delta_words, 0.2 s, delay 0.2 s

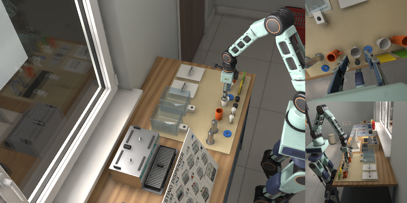R 283 1474 1326, 0 100 0, 35 0 94, 60. Base. Camera 1583, -6 75 66, 100 8 0

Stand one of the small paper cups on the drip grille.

R left 1 down 7 near 1 tipaway 0 B500500500
